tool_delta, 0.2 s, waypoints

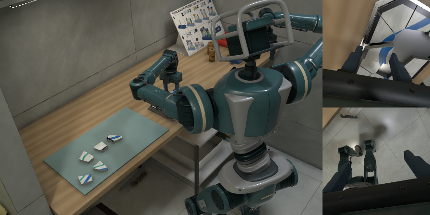R 415 768 1378, 0 100 0, 93 0 37, 110. L -3 988 1482, 0 100 -1, 85 -1 -52, 56. Base. Camera 1033, -3 59 81, 100 6 0

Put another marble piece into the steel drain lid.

R499500500 L500500501500500500492 B499500500
